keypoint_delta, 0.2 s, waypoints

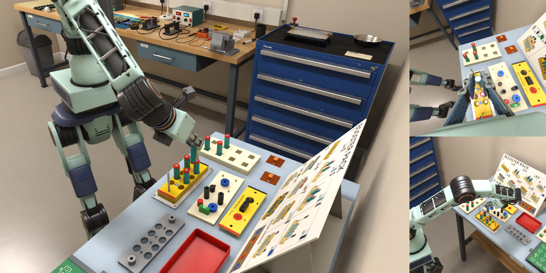R -17 487 688, 36 75 55, 84 0 -55, 17. Base. Camera 1488, 1 56 83, 100 -3 0

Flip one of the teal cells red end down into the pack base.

R491540490511490506498490514
